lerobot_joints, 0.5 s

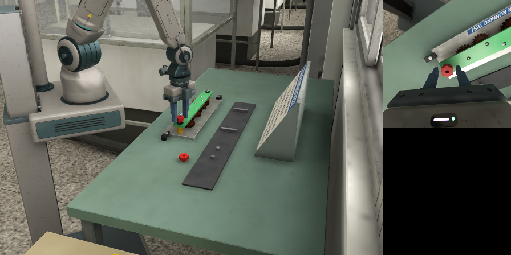R joints 55 29 29 137 -38 22 -109, 354 -163 74, -1 1 -100, 90 44 0, 43. Torso joints 594. Base. Camera -75 -1343 632, 34 84 -43, 93 -37 0
{"j1.pos": 54.9, "j2.pos": 28.8, "j3.pos": 29.0, "j4.pos": 137.1, "j5.pos": -38.0, "j6.pos": 22.1, "j7.pos": -108.8, "grip.pos": 39, "t1.pos": 594.0, "forward.pos": 0.0, "left.pos": 0.0, "turn_left.pos": 0.0}

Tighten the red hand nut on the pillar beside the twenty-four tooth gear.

{"j1.pos": 54.5, "j2.pos": 28.7, "j3.pos": 28.8, "j4.pos": 137.2, "j5.pos": -38.0, "j6.pos": 22.2, "j7.pos": -108.6, "grip.pos": 0, "t1.pos": 594.0, "forward.pos": 0.0, "left.pos": 0.0, "turn_left.pos": 0.0}
